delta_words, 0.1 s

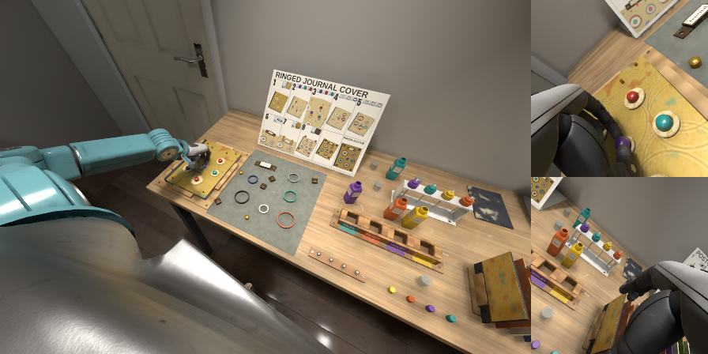R 446 368 40, 0 100 0, 56 0 83, 96, tips 15 -12 123, 21 106 124, 4 106 125. L -237 573 514, 0 100 0, -36 0 -93, 4, tips 18 -33 106, 18 -59 108, 7 -45 62. Base. Head 34 51. Camera 598, 0 78 63, 100 0 0

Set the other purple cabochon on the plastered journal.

R tipaway 0 L down 6 tipaway 0 close 4t500498498i501504498m500500500
